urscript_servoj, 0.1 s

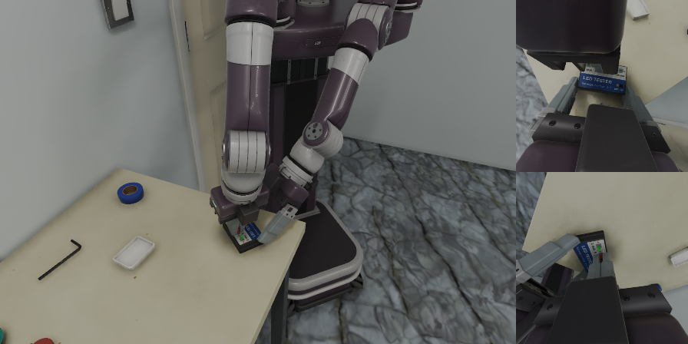R joints 27 58 37 53 -12 46 -24, 419 -407 42, -27 -4 -96, 13 -99 0, 5. L joints -50 87 28 17 71 23 -93, 409 -364 24, 9 -70 -71, -99 -13 0, 84. Torso joints 827. Camera 902 -538 559, -74 28 -61, 36 93 -1
servoj([0.4625, 1.0070, 0.6420, 0.9205, -0.2143, 0.8082, -0.4243]) # right
rq_move(242) # right
servoj([-0.8790, 1.5245, 0.4851, 0.2888, 1.2370, 0.4085, -1.6289]) # left
rq_move(26) # left
set_torso([0.827])

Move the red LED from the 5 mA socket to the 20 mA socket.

servoj([0.4626, 0.9857, 0.6464, 0.9346, -0.2146, 0.8103, -0.4239]) # right
rq_move(255) # right
servoj([-0.8799, 1.5215, 0.4881, 0.2910, 1.2364, 0.4077, -1.6280]) # left
rq_move(53) # left
